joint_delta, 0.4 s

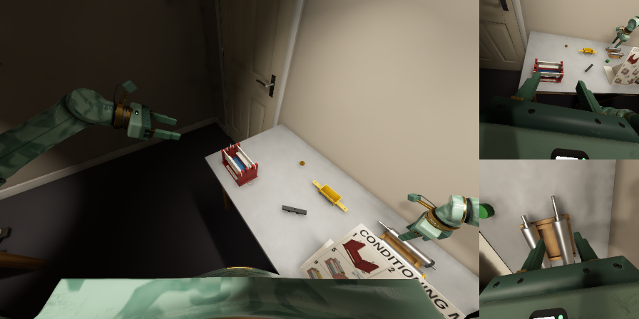R joints 36 74 -80 57 -91 54 -70, 280 -642 84, -1 0 -100, 54 -84 -1, 56. L joints 58 60 -56 98 -85 60 -63, 510 213 401, 32 -76 -56, -92 -39 0, 70. Torso joints 499. Base. Head 0 50. Camera 101 0 733, 64 0 -77, 0 -100 0

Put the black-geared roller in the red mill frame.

R495407472345583481407500 E500500
